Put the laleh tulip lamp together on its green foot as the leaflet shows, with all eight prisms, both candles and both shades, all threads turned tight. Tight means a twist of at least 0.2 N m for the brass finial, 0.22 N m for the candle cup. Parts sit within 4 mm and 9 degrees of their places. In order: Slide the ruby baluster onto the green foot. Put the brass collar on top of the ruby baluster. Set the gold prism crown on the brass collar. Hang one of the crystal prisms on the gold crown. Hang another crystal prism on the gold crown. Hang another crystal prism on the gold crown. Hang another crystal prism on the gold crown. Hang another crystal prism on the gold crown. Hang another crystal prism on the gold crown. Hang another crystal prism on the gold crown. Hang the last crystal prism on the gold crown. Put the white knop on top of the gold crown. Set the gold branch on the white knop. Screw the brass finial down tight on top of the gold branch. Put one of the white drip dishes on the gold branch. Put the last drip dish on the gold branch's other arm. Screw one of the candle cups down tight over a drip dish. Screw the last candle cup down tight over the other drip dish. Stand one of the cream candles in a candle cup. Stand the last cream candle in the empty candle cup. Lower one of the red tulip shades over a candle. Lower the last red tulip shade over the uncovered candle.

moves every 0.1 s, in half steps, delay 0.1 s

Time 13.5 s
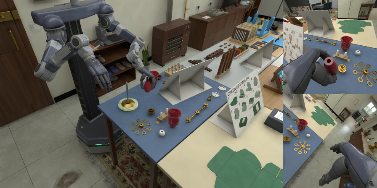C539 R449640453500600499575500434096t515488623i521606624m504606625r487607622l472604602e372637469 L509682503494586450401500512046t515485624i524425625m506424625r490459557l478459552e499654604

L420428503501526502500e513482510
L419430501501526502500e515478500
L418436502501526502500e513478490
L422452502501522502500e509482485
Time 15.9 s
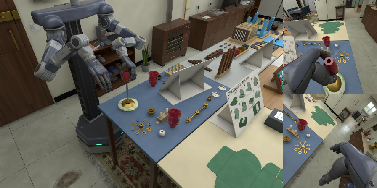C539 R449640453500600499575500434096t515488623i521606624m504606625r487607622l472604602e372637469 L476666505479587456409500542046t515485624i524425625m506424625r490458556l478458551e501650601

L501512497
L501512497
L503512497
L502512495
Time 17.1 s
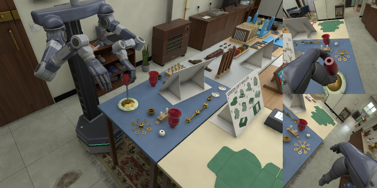C539 R449640453500600499575500434096t515488623i521606624m504606625r487607622l472604602e372637469 L476671506479588457410500543046t515485624i524425625m506424625r490458556l478458551e500653603

L503550497e492516517
L505570496e485528524
L502582495e479534527
L502588495e475534528
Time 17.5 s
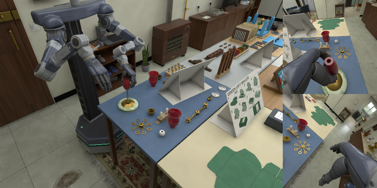C539 R449640454500600499575500434096t515488623i521606624m504606625r487607622l472604602e372637469 L476683506479588457410499543045t515485624i524426625m506424625r490458556l478458551e498656605

L502590495e475534528
L502590495e475534528
L500588496e475532527
L503572497e476526524
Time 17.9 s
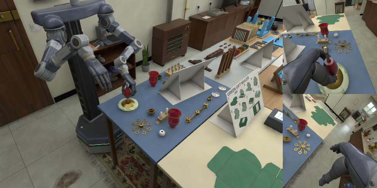C539 R449640454500600499575500434096t515488623i521606624m504606625r487607622l472604602e372637469 L476702505479588457410500543045t515485624i524426625m506424625r490458556l478458551e494662609

L503554497e479522522
L503532497e487516521
hold
L503506497502500499500
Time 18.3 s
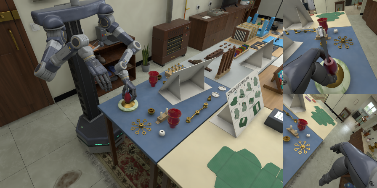C539 R449640454500600499575500434096t515488623i521606624m504606625r487607622l472604602e372637469 L476710505479587456410500543045t515485624i524426625m506424625r490458556l478458551e491665610

hold
hold
L503508497t503482497i499507499m500508498r500499500
Lt501494500i500502500m500503500
Lt500501500i500499500m500499500r500501500
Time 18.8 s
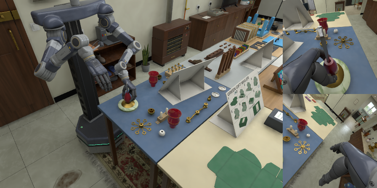C539 R449640453500600499575500434096t515488623i521606624m504606625r487607622l472604602e372637469 L476710505479588457409500543045t515485624i524426625m506424625r490458556l478458551e491665610

L503506497t500502500i500498500m500498500r500501500
L504498500t500503500i500497500m500497500
L508484507t500503500i500496500m500496500
L514460522t500507500i500491500m500492500r500500503l501502502
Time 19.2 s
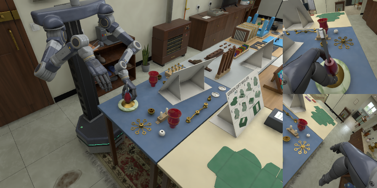C539 R449640453500600499575500434096t515488623i521606624m504606625r487607622l472604602e372637469 L476709506479588456409500542052t515489624i524423625m506421625r490458556l478458551e491665610

L519438533t500504500i500492500r500501504l501503504e516486550
L530430542502496499500i500494500r500501508l500502504e520480555
L537432549503494501500r500501506e518480560
L551444556503492501500t500499500l500500502e515480572
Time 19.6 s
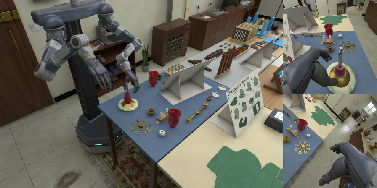C539 R449640453500600499575500434096t515488623i521606624m504606625r487607622l472604602e372637469 L481694514481588456409500540064t515493624i524414625m506414625r490460562l478460555e495661617

L563456562502492499500r500500502e507480584
L569468566502492499500r500500502l500500502e500480592
L572476568503490501500l500500502e493478597
L574486568503490501500e484478601
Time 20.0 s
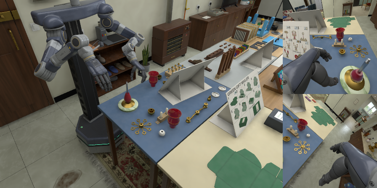C539 R449640453500600499575500434096t515488623i521606624m504606625r487607622l472604602e372637469 L495684529484588455406500534064t515493624i524414625m506414625r490460566l478460557e498656631

L574492568502492499500l501500502e476476603
L577496569502492499500e468476604
L578498570503490501500e460476601
L578502570503490501500e456474597
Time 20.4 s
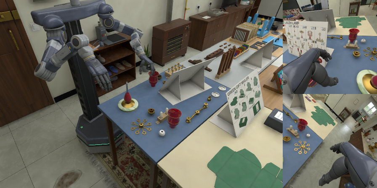C539 R449640454500600499575500434096t515488623i521606624m504606625r487607622l472604602e372637469 L511681546487588455404500527064t515493624i524414625m506414625r490460566l479460559e496650647

L578508570502490499500l500501501e450472595
L578514570500490500500e444474591
L578518570500490500500e442476585
L575526569502490499500e442480576
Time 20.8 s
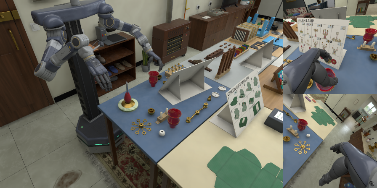C539 R449640454500600499575500434096t515488623i521606624m504606625r487607622l472604602e372637469 L527682562491589454402500519064t515493624i524414625m506414625r490460566l479461560e491645660

L574534568502490499500e441484568
L572544564500490500500e441490559
L568556559500490500500e444498551
L557570549502490499500e448510541
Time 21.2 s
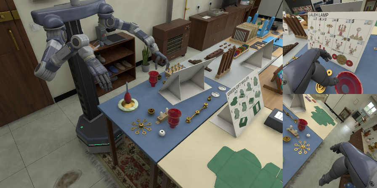C539 R449640454500600499575500434096t515488623i521606624m504606625r487607622l472604602e372637469 L542690577494589454401500512064t515493624i524414625m506414625r490460566l479461560e487643667

L549576535502490499500
L531570515500492500500
L516558502500494500500
L509534496
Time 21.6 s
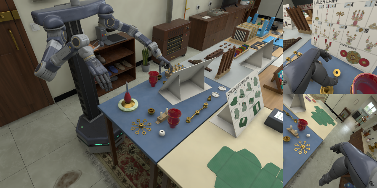C539 R449640454500600499575500434096t515488623i521606624m504606625r487607622l472604602e372637469 L550703583497589455400500506064t515493624i524414625m506414625r490460566l479461560e484648666

hold
L506504499502500499500
L504504500
hold
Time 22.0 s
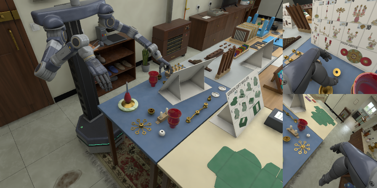C539 R449640454500600499575500434096t515488623i521606624m504606625r487607622l472604602e372637469 L551707583498589455400500505064t515493624i524414625m506414625r490460566l479461560e484651664

hold
hold
L508504499
L509504500
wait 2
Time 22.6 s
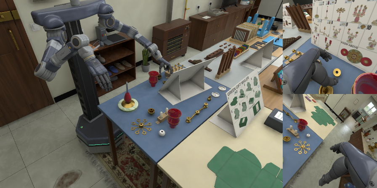C539 R449640454500600499575500434096t515488623i521606624m504606625r487607622l472604602e372637469 L551707583498589455400500505064t515493624i524414625m506414625r490460566l479461560e484650664

hold
Lt500501500i500499500m500501500
Lt500505501i498494501m499512496
Lt500512500i495487500m499533479
Lt500516499i494484499m499539461
Lt500514498i493487498m500528459
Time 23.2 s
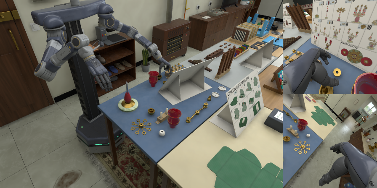C539 R449640454500600499575500434096t515488623i521606624m504606625r487607622l472604602e372637469 L551707583498589455400500505065t515501625i521404626m506438613r490460566l479461560e484650664

Li498493498m500510474
Li498498499m501502487
Lm501501494
hold
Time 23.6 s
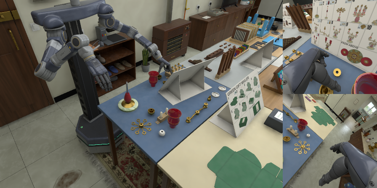C539 R449640454500600499575500434096t515488623i521606624m504606625r487607622l472604602e372637469 L551707583498589455400500505071t515512623i516396625m506456577r490460566l479461560e484650664

L506506499t500492501i499504501m500500498
L505514498t500484501i499512501
L505524496t500485501i500512501
L506534493t500488500i500508499
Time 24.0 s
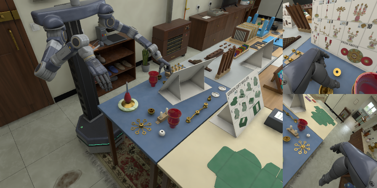C539 R449640454500600499575500434096t515488623i521606624m504606625r487607622l472604602e372637469 L551709583498589455400500505055t515501624i515405626m506456574r490460566l479461560e483651664

L507540490t500487500i500508499e460510524
L505546487t500488500i500510500e461514522
L506550484t500495500i500511500e462520517
L505550482t500497500i500505500e461522515
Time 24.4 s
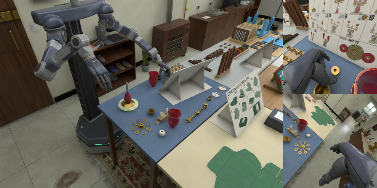C539 R449640454500600499575500434096t515488623i521606624m504606625r487607622l472604602e372637469 L551717581498589455400500505035t515486624i515417626m506456574r490460566l479461560e483654661

L505542482t500502500i500501500e462518517
L506528489t500495500i500505500m500500499r500500499l500500499
Lt500499500i500502500m501500500r499500500
Lt500494499i500507499m500500499r500500499
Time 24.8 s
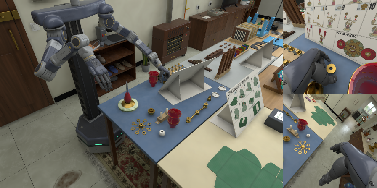C539 R449640454500600499575500434096t515488623i521606624m504606625r487607622l472604602e372637469 L551723578498589455400500505030t515484625i515423626m506456574r490460566l479461559e483658656

Lt500500499i500499500m500500501r500500501
Lt500497500i500504500
L506504499500500500500t500490500i500511500l500500501
hold
